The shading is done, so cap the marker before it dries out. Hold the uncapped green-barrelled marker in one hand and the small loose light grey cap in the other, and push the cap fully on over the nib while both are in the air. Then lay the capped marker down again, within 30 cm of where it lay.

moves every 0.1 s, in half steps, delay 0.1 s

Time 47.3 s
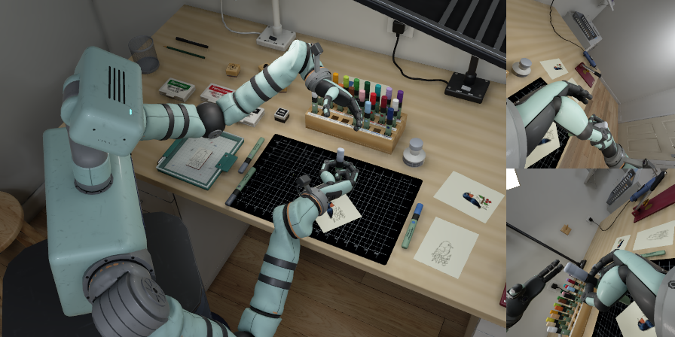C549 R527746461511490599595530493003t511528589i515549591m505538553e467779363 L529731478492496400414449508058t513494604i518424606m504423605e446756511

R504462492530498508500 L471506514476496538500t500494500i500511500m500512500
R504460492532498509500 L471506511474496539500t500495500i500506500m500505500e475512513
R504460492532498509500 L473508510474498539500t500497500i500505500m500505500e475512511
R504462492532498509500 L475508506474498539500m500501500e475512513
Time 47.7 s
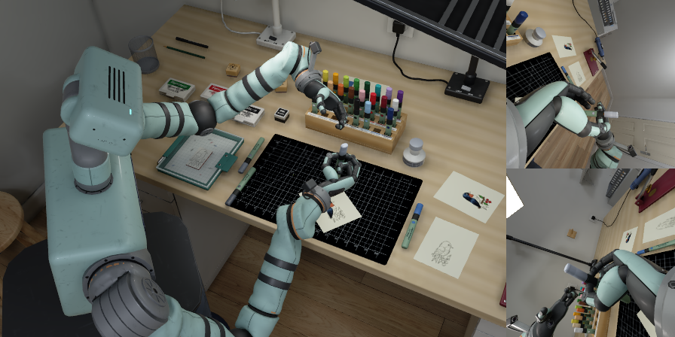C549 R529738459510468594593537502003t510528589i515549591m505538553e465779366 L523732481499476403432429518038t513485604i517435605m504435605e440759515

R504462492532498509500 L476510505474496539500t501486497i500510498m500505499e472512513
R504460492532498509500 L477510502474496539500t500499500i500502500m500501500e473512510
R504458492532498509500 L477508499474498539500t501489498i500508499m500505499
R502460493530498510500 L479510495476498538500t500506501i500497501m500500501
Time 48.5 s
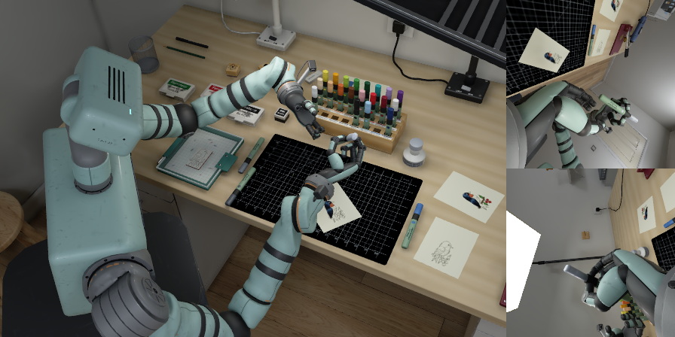C549 R531721457515432572586544524003t510528589i515549591m505538553e461780376 L515737482529447421480415549031t513482604i518439606m504439606e426765519

R499486496510500503500e504496505 L492506479476496538500
R498490497506500501500 L495502479479496533500
L497500480483498525500
R499496498 L500498483489500515500
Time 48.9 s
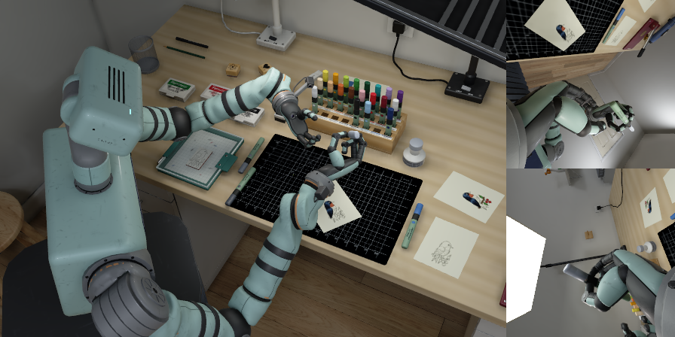C549 R531719456516428567586544527003t510528589i515549591m505538553e461779376 L514739478546444431500423563032t513483604i518439606m504438606e423767519

L499498486493500510500
L500496490
L499496496500500503500
hold
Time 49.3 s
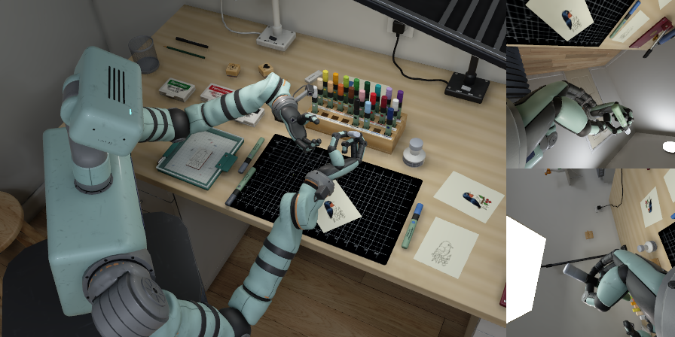C549 R531719456516428567586544527003t510528589i515549591m505538553e461779377 L515739476550444434505426567032t513483604i518439606m504438606e423767519

hold
hold
R498496497504494505500
R498496497504488509500
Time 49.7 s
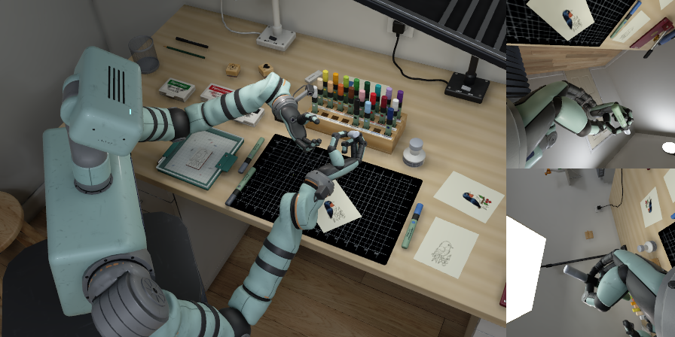C549 R531719456516428567585545528003t510528589i515549591m505538553e462779376 L515739476550444434506426567032t513483604i518439606m504438606e423767519

R500498497505484514500 L499496496
R502498496507482517500e520494483 L502494493
R499496496507482517500 L503492490e510504490
R498496497507482517500 L506488488
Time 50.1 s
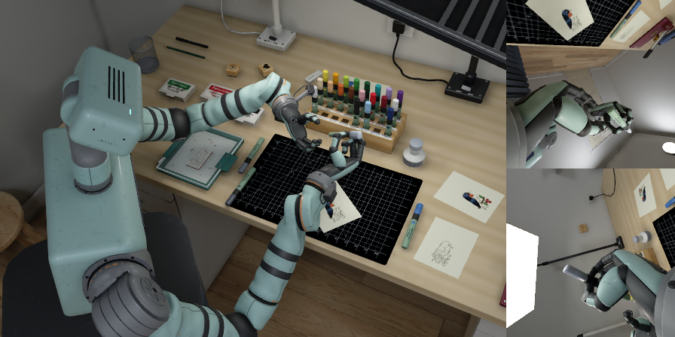C549 R532719456516426566575552540003t510528589i515549591m505538553e466778372 L516738475550444434506426567032t513483604i518439606m504438606e424767518

R499496496507486512500 L510484483
R499496496503492508500 L513480478
R499496498501496504500 L517474473
L519472469
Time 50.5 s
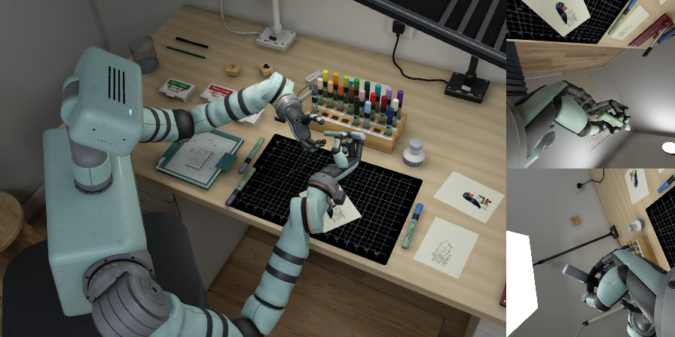C549 R532719456517425564567557548003t510528589i515549591m505538553e468777369 L518735472550444434506426567032t513483604i518439606m504438606e428766517

L517474473
R498498497 L515480477
L510484483
L505488489
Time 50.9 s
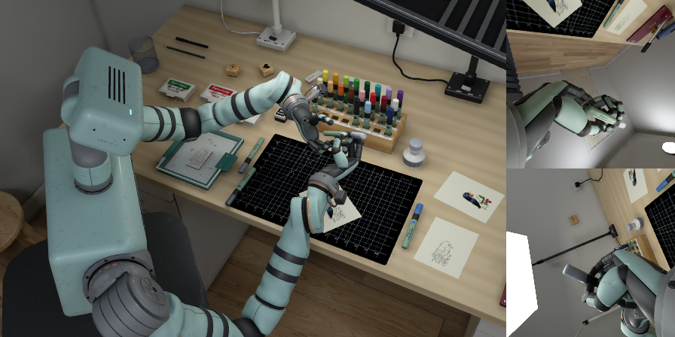C549 R532719456517425564566557549003t510528589i515549591m505538553e468777369 L523731466550444434506426567032t513483604i518439606m504438606e433764516

hold
hold
hold
L507494492501502494500t500495500i500506500m500506500
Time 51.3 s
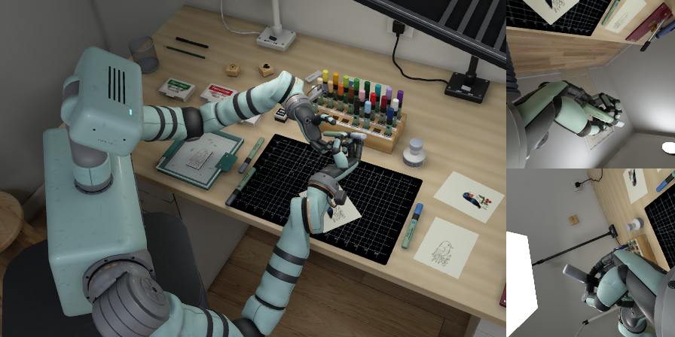C549 R532719456517425564566557549003t510528589i515549591m505538553e468777369 L523730465550444434506426567032t513483604i518439606m504438606e433764516

L512490486505504489500
L513488483t500495500m500506500
L510484483t499500500m500501499
L507484485t500493499i500506499m500503499
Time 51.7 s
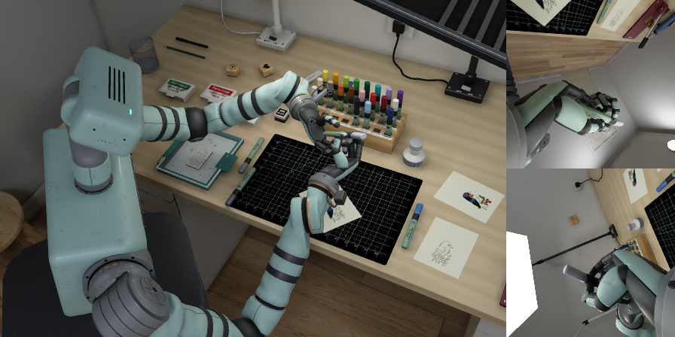C549 R532719456517425564566557549003t510528589i515549591m505538553e468777369 L526728463547443432504425566021t513478604i517444606m504445606e438762514

L505488489t500499500i500501500m500501500
L502492493t500496499i500503499m500502500
Rt506518491 L501494494t500501500i500498500m500499500
hold
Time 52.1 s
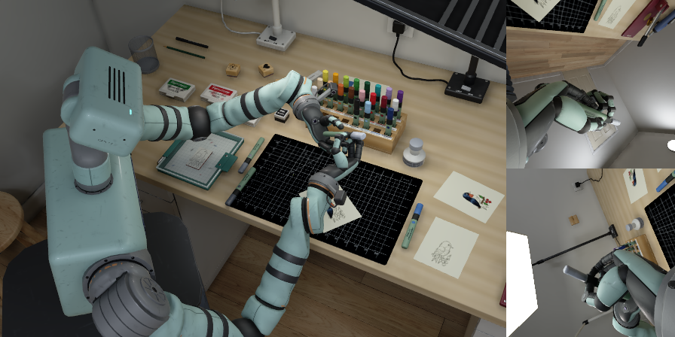C549 R532719456517425564566557549003t510528589i515549591m505538553e468777369 L527726461547443432504425566016t513475604i517448605m504446605e439761513

Lt500501501
L498496497
hold
L499496498
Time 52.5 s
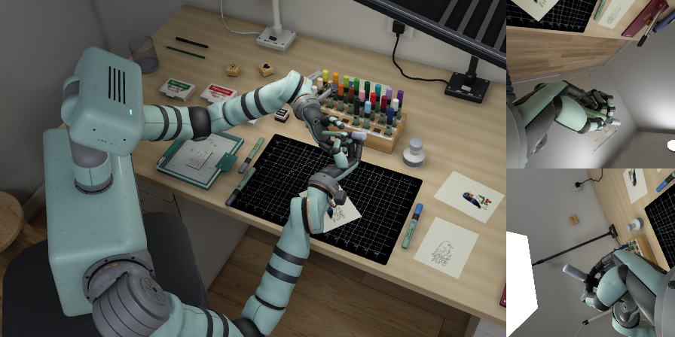C549 R532719456517425564566557549003t511527590i515549591m505538553e468777369 L527726461547443432504425566018t513476605i518446605m504445605e439761513

hold
L499496498
L499494496
L501494494
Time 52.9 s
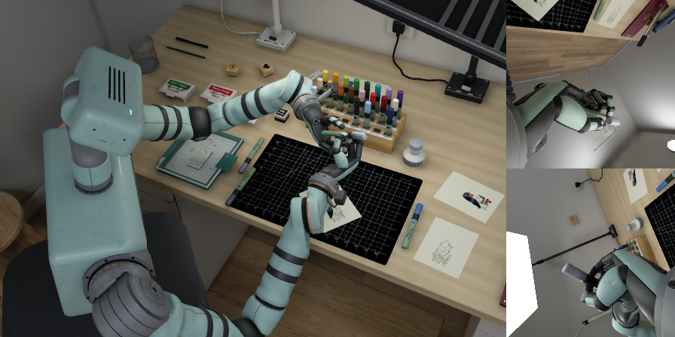C549 R532719456517425564566557549003t511527590i515549591m505538553e468777369 L527726461547443432504425566018t513476605i518446605m504445605e439761513

L501494494
L501494494
hold
hold
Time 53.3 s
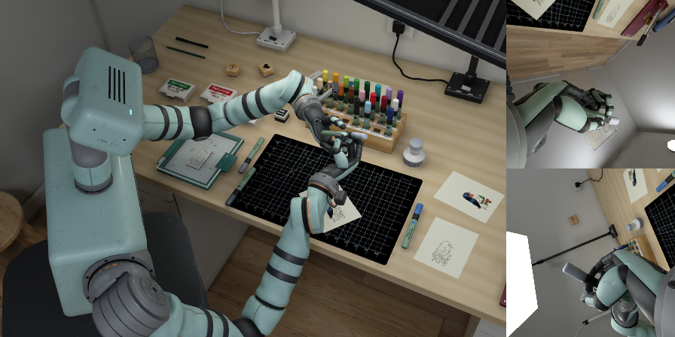C549 R532719456517425564566557549003t512527590i515549591m505538553e468777369 L528725460547443432504425566018t513476605i517446605m504445605e440761513

hold
L493496498499498506500
L490494497499494508500
L492494496499496506500
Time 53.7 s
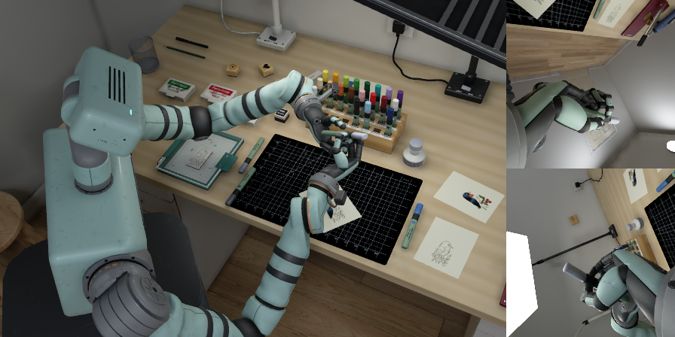C549 R532719456517425564566557549004t512527590i515549591m505538553e468777369 L527725460549444433505425566018t513476605i517446605m504445605e439761514

hold
hold
hold
Lt500494500i500504500m500504500
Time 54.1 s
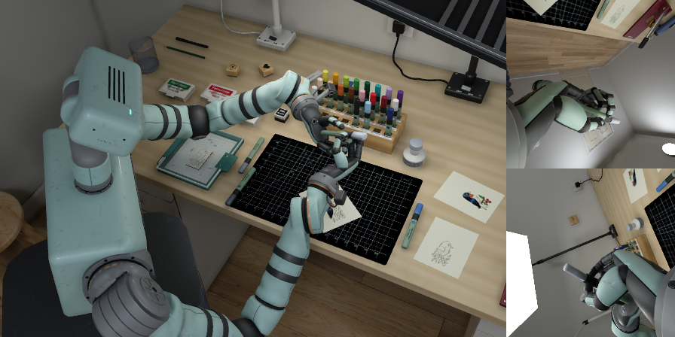C549 R532719456517425564566557549004t512527590i515549591m505538553e468777369 L527725460551445434505425566018t513476605i517446605m504445605e439761514

hold
Lt500494500i500504500m500505500
Lt500495500i500505500m500505500
Lt500494500i500499500m499505500
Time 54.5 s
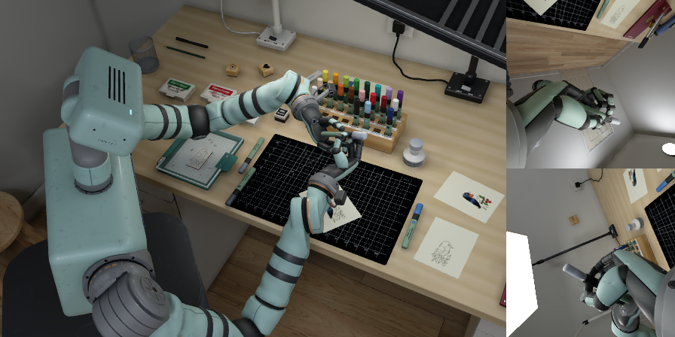C549 R532719456517425564566557549004t512527590i515549591m505538553e468777369 L527725460551445434505425566009t513471605i518449605m504449605e439761514

Lt500499499i500499500m499503500
Lt501492497i500505498m500501499
Lt501486495i500510497m501503498
hold
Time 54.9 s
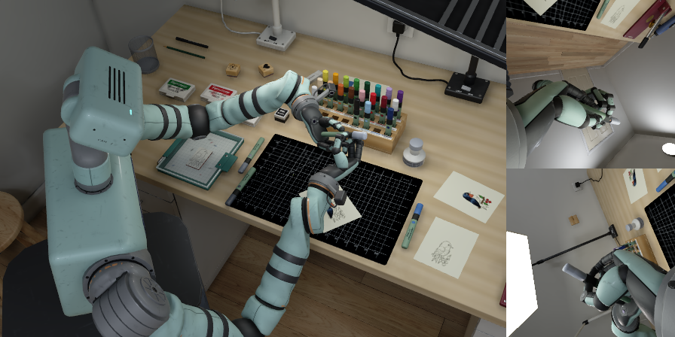C549 R532719456517425564566557549003t512527590i515549591m505538553e468777369 L527725460551445434505425566006t513469605i518450605m503451605e439761514

Rt504519489
Lm500504498
Lt502487495i499509497
hold
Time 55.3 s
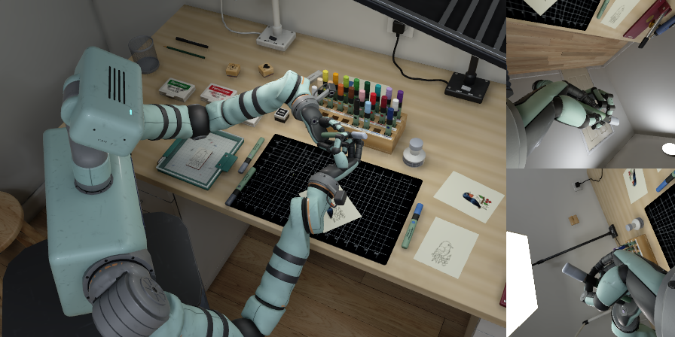C549 R532719456517425564566557549003t512527590i515549591m505538553e468777369 L527725460551445434505425566005t513469605i518451605m504451605e439761514

hold
Lt501487495i499510496m500505498
hold
Lt501486495
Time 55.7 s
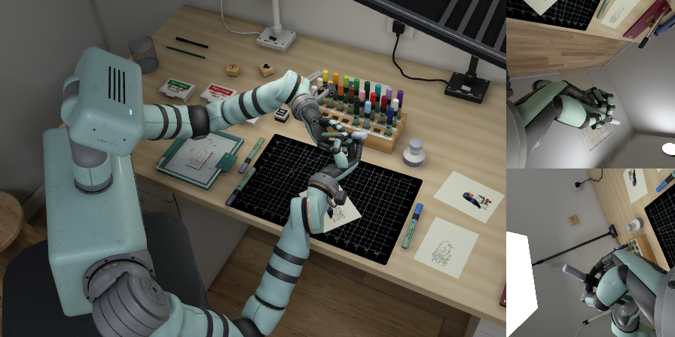C549 R532719456517425564566557549003t512527590i515549591m505538553e468777369 L527725460551445434505425566005t513468604i519451605m503451605e439761514

hold
Lt502485494i498510496
Rt502510495i502491495
Rt499500500i500499500 Lt502484494m501505497
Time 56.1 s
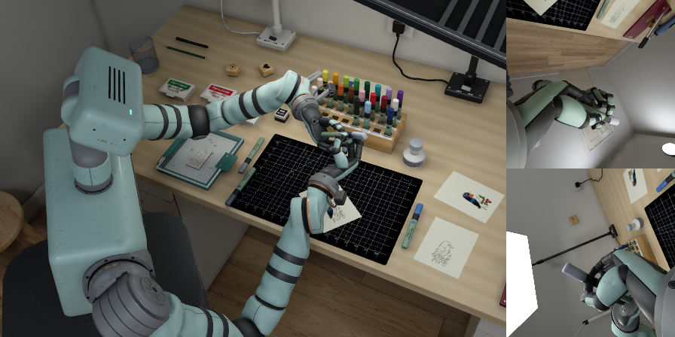C549 R532719456517425564566557549003t512527590i515549591m505538553e468777369 L527725460551445434505425566005t513469604i518451605m503451605e439761514

Rt500499500i500501500 Li499511496
Rt500499500
Rt500498499i500501499
Rt500497500i500502500
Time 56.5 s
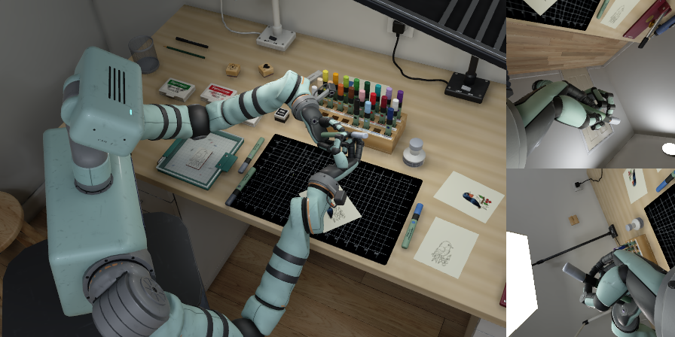C549 R532719456517425564566557549007t512525591i515551591m505538553e468777369 L527725460551445434505425566005t513468604i517451605m504451605e439761514

Rt500492500i498509500m500499503
Rt501492500m500499506
Rt502496500i499506500m500498506
Rt502500500m500500505 Lt501488496i500508497m500504499
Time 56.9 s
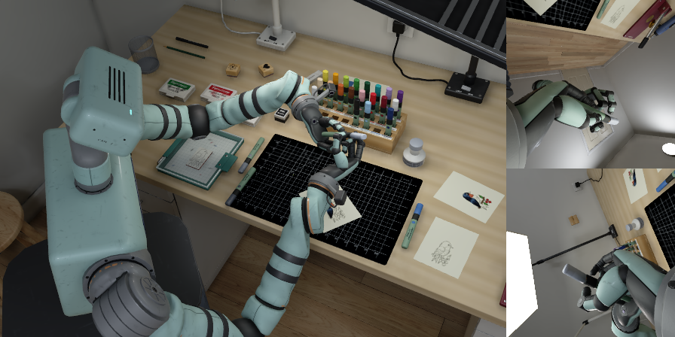C549 R532719456517425564566557549018t512517590i514559591m505537557e468777369 L527725460551445434505425566005t513468604i517451605m504451605e439761514

Rm500500504
hold
R499496498500500497500t501501500 Lt501488496m500504498
R499494496498500494500
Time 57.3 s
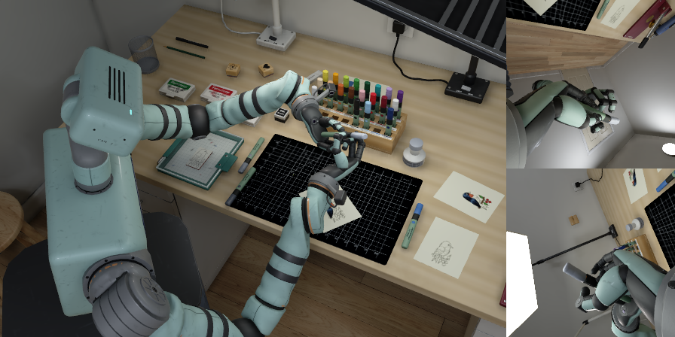C549 R532719456516425564566557549017t513518590i514560591m505536562e469777369 L527725460551445434505425566005t513469604i518451605m504451605e439761514

R504490492492502486500
R509486486488502477500
R513484481484504472500e540476460
R515480479483504470500e538474464
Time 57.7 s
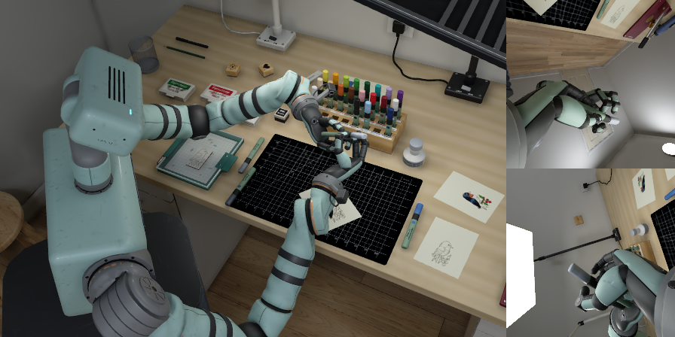C549 R533717454507428569574550544017t514519590i514560591m505536562e475773363 L527725460551445434505425566005t513469605i518451605m504451605e439761514

R513482483485502473500e534474468
R508486487489502478500
R502490493492502486500
hold
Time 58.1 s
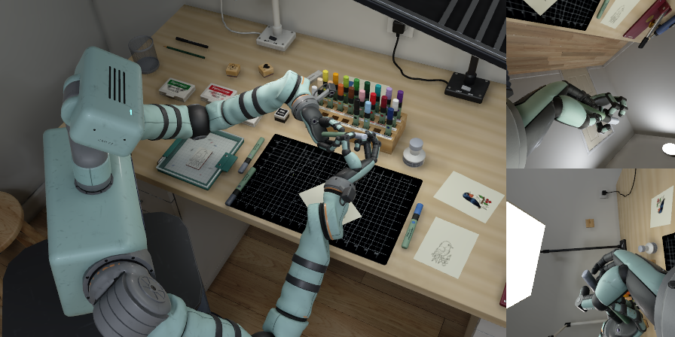C549 R536715451497436576584540538017t514519590i514560591m505536562e481769357 L527725460551445434505425566005t513469605i518451605m504451605e439761514

R499496498
hold
hold
R501492492504498495500
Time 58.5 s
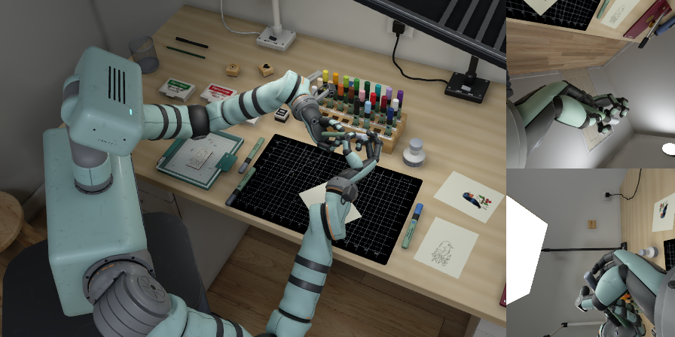C549 R536714451496436577584539537017t514519590i514560591m505536562e481769357 L527725460551445434505425566005t513469605i518451605m504451605e439761514

R505490484507498492500
R509490481508498494500
R508488484508498494500
R505488486506498495500
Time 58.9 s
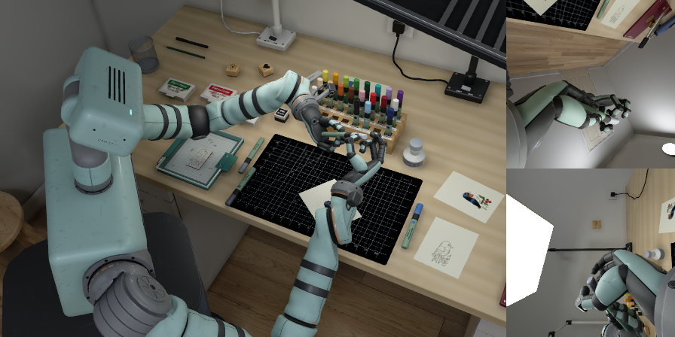C549 R538712448491432573585533540017t514519590i514560591m505536562e484766352 L527725460551445434505425566005t513469604i518451605m504451605e439761514

R503492490505498496500
R501496494
hold
hold
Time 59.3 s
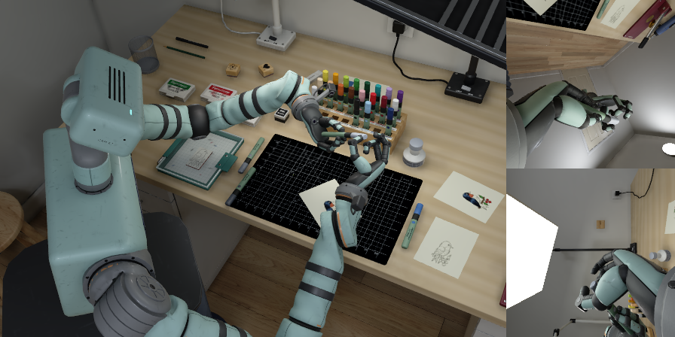C549 R539712447490431572585531542017t514519590i514560591m505536562e485764350 L527725460551445434505425566005t513469605i518451605m504451605e439761514

hold
hold
hold
R496496501
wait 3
Rt500505500i500495500
Rt500511500i501490500
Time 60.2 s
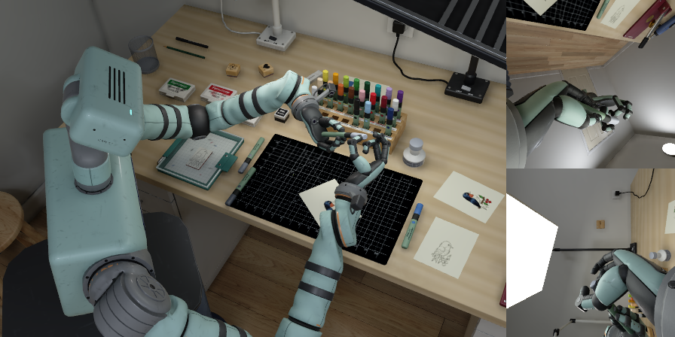C549 R538712447490431572585531542015t514520590i514559591m505536562e485764350 L527725460551445434505425566005t513469605i518451605m504451605e439761514

Rt500504499i501496499
Rt500498500i500499500
Rt500499500i500496500
Ri500496501
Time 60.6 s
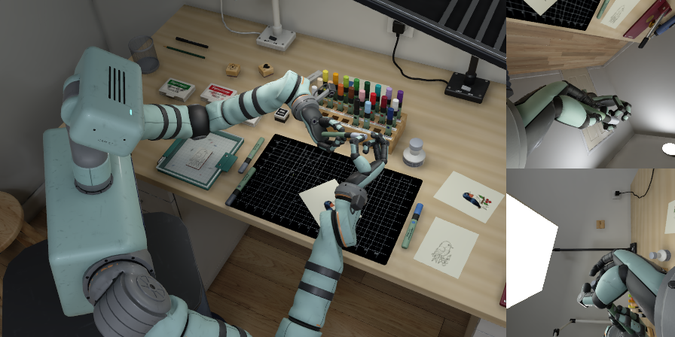C549 R538712447490431572585531542009t514523590i515553591m505536562e485764350 L527725460551445434505425566005t513469605i518451605m504451605e439761514

Rt500503500
Rt500504500
Rt500504500i500499500
hold
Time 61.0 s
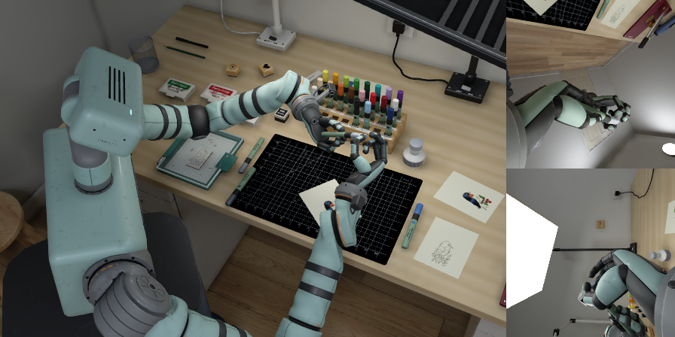C549 R538712447490431572585531542003t514527591i515550592m505536562e485764350 L527725460551445434505425566005t513469605i518451605m504451605e439761514

Rt501504498i501494497
Rt501510494i502488493m500500498
Rt500499500i500499500m500500501
Rt500498502i499505503
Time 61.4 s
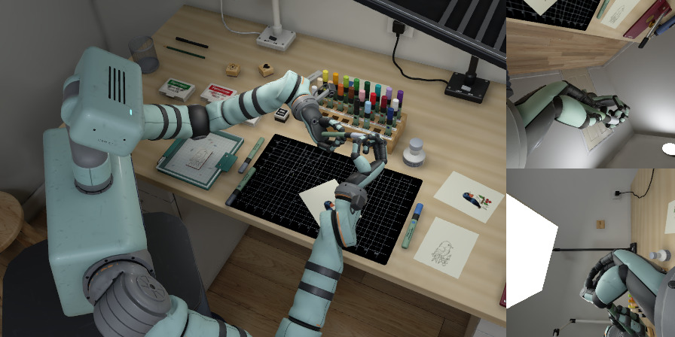C549 R538712447490431572585531542000t515533588i517543588m505536561e485764350 L527725460551445434505425566005t513469605i518451605m504451605e439761514

hold
hold
R497500500
R497502500499498498500
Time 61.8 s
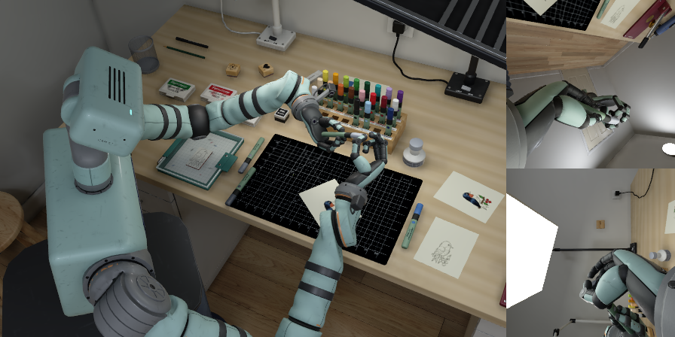C549 R538712447490431572586531542000t515530590i515549592m505536563e485764350 L527725460551445434505425566005t513469604i518451605m504451605e439761514

R496502501
R494500502498500501500
R492498503
R494498502498502504500
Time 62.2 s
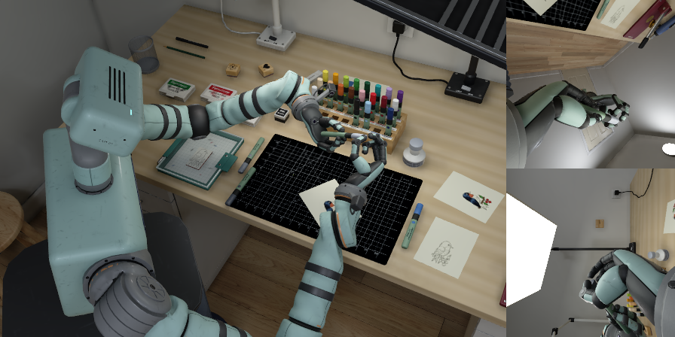C549 R538713447489432572585531542000t515530590i515549592m505536563e485764350 L527725460551445434505425566005t513469605i518451605m504451605e438761514

R494496502495506506500
R494494502492510509500
R496494501493510510500t498499500 Lt500488496i499509497m500505498
R496494501493508510500 Lt500486495i499510497
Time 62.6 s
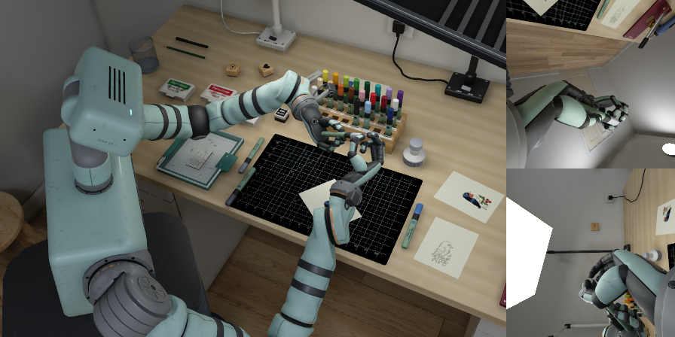C549 R537713448498435576585539535001t516530590i515549592m505536563e480769356 L527725460551445434505425566005t513469605i518451605m503452605e438761514

R497496500495506506500 Lt501485494i499510496m500505497
Rt498500500 Lt501483493i499511495m501506497
Rt498500500
Li500511496
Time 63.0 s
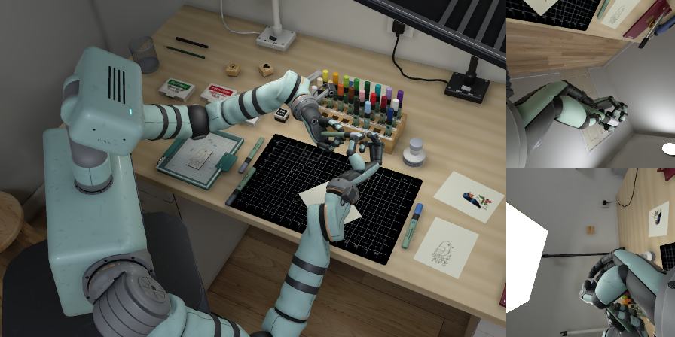C549 R538713448502437578585542532001t515529590i515549592m505536563e479771359 L527725460551445434505425566005t512469604i517451605m504452604e438761514

Rt498500500
R494498502501496504500
R492500503500494507500
R492502503501496504500t497501500
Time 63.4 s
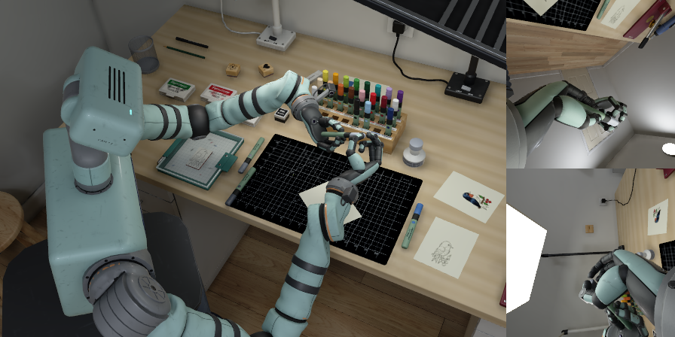C549 R537713448502437578583544534001t515529590i515549592m505536563e479770358 L527725460551445434505425566005t512469604i518451605m504452604e438761514

R494502505
R493504508
R492504506
R494502505 L501492494500500500500
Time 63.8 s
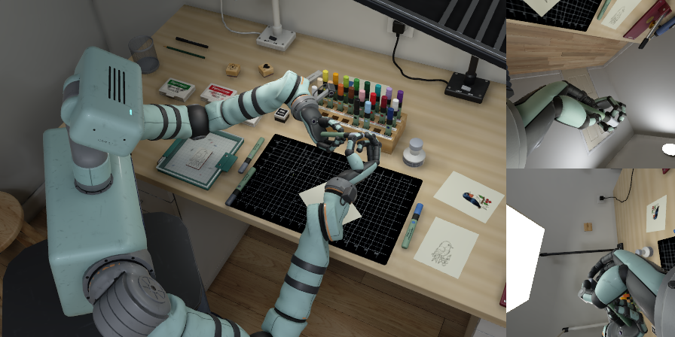C549 R536713449502437578582545535001t517529591i515549592m505536563e478771359 L527726460551445434505425566004t512468604i518451605m504452604e438761514

Rt495501500
Rt494501500 L500492493
Ri500500499
Rt493501499
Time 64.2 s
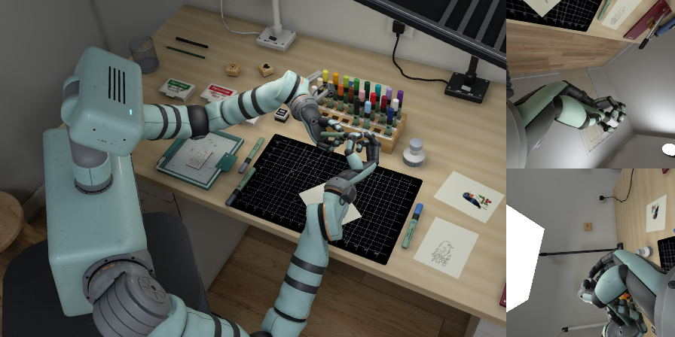C549 R536714449502437578582545535001t517529591i515549592m505536563e478771359 L527726460551445434506425566004t512469604i518451605m504452604e438761514

R499496498499502498500
R502492493499504496500t492502499
R504490492501504494500
R504492492501504494500i500500501
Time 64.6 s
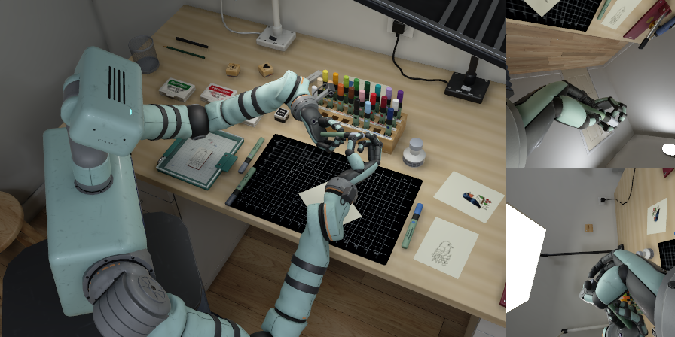C549 R537712448501437578584543533000t513530590i515549591m505536563e479770358 L527726460551445434506425566004t512469604i518451605m504452604e438761514

R501494494t496501499
Rt498500499
Lt502484494
Rt500499500
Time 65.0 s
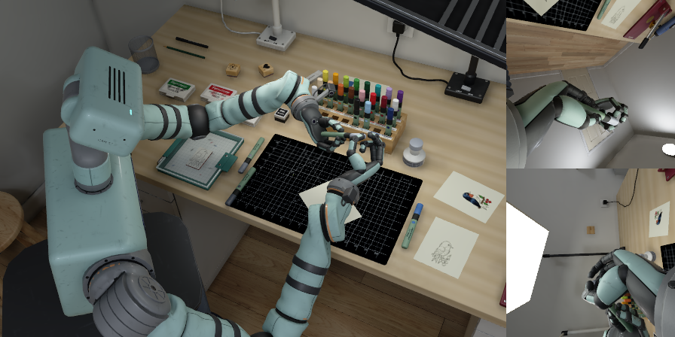C549 R538712447501437578585542532000t511531589i515550592m505536563e479770358 L527725460551445434506425566005t513469604i518451605m504452604e438761514

hold
R499496496
R501492494t501499501
Lt502486495i499510496m500505498
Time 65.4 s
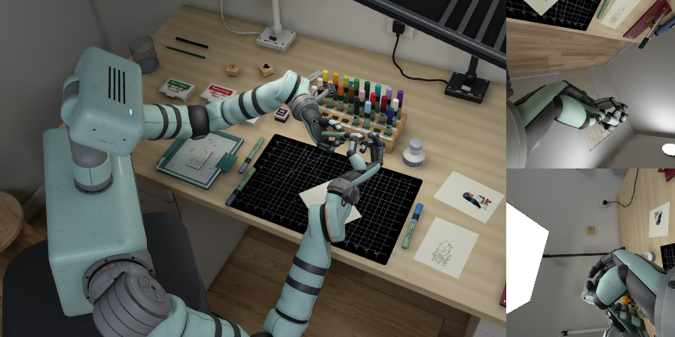C549 R538712447501437578585542532000t512530590i515550592m505536563e479770358 L527725460551445434506425566005t513469604i518451605m504452605e438761514

Rt502499501 Lt501489496i499508497m500504498
hold
hold
Rt501500500
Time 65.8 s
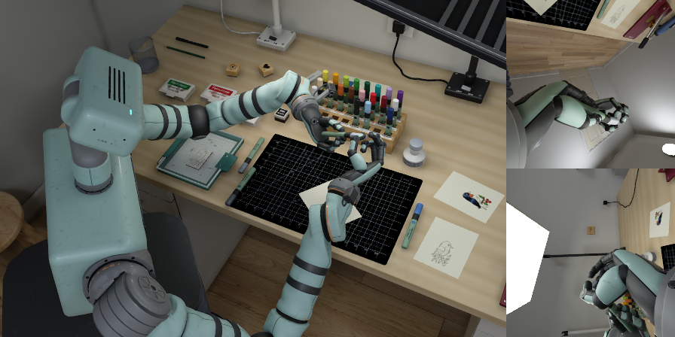C549 R538711447502437578585542532001t514529591i515550592m505536563e479770358 L527725460551445434506425566005t513469604i518451605m504452604e439761514

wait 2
R498500497499496506500
R495504496501492512500
R494502499500494507500
R494500502
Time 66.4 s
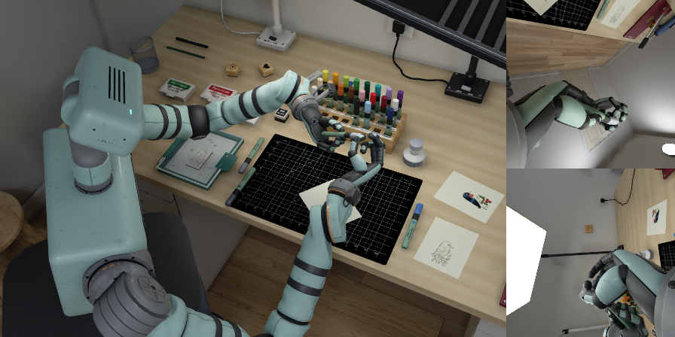C549 R538712447502437578581546535001t515529591i515550592m505536563e480770356 L527725460551445434506425566005t513469604i518451605m504452604e438761514

R495500504
hold
R494498502
R494496502
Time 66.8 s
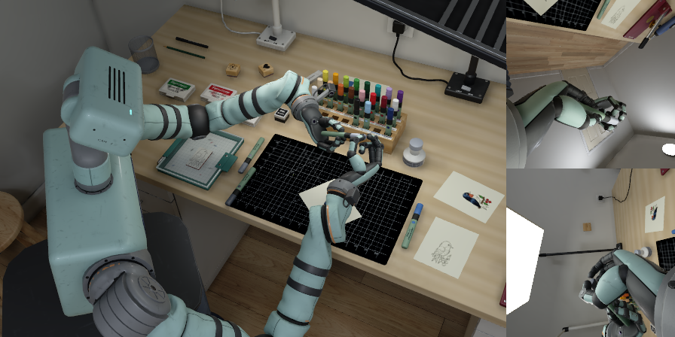C549 R537713447502437578581546535001t515529591i515550592m505536563e480770357 L527725460551445434506425566005t513469604i518451605m504452604e438761514

R494496502
R494496502i499500499 Lt502486495i499509496
Lt502485494i499510496m500505498
Lt502483494i499511496
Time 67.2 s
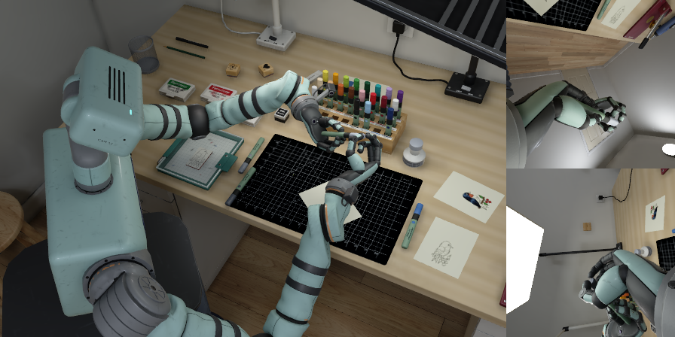C549 R537713448502437578581546535001t515529591i515550592m505536563e479770357 L527725460551445434506425566005t513469604i517451605m504452604e438761514

Rt499501500
hold
R496498501
R494500502
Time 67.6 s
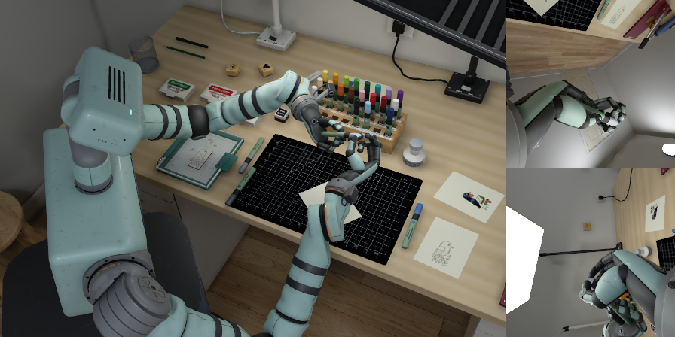C549 R537713448502437578581546535001t515529591i515550591m505536563e479770357 L527726460551445434506425566005t513469604i517451605m504452604e438761514

R494502505
R492502506t498501499
R492504506i500499501
R492504506t497502499
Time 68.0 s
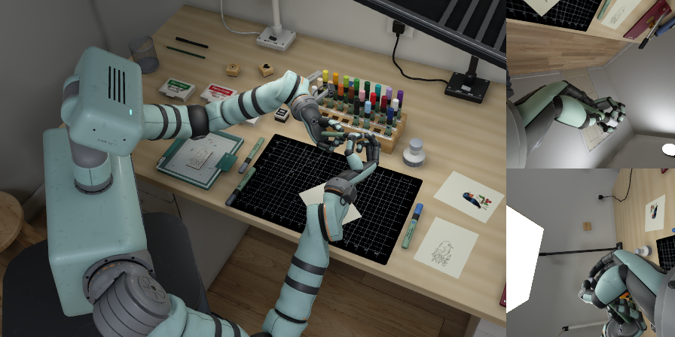C549 R536713449502437578581546535002t516528591i515550591m505536563e479771358 L527726460551445434506425566005t513469604i517451605m504452604e438761514

R494504505t498503498i500498499m500500499
Rt498505498i501496498m500500498
Ri501496497m500500497
Rt498506498m500500497
